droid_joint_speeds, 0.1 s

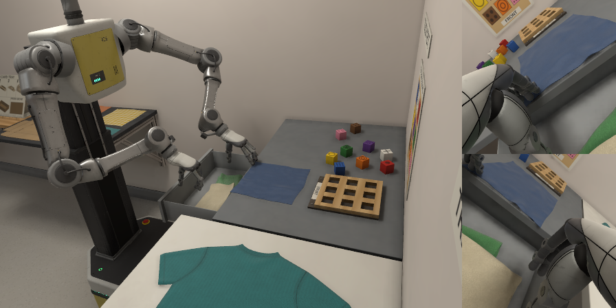R joints 14 24 -58 107 -12 -75 66, 514 -78 811, 6 0 -100, 100 4 6, 54, tips 9 -10 133, 25 60 135, 7 60 136, -11 86 131. L joints 52 44 -102 96 -3 -56 113, 611 159 791, 13 0 -99, -99 3 -13, 104, tips 9 10 133, 25 -112 135, 6 -108 136, -12 -113 131. Torso joints 837. Base. Camera 1180 -1021 1528, -41 78 -47, 91 41 -11

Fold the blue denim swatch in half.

[0.04, -0.07, 0.02, -0.18, -0.22, 0.25, 0.11, 0.48, 0.000, 0.000, 0.000, 0.000, 0.000, 0.000, 0.000, 0.000, 0.000, 0.000, 0.000, 0.000, -0.07, 0.04, 0.08, 0.00, -0.28, -0.04, 0.10, 0.00, 0.000, 0.000, 0.000, 0.000, 0.000, 0.000, 0.000, -0.028, -0.002, 0.000, 0.000, 0.000, 0.000, 0.000, 0.000, 0.00]
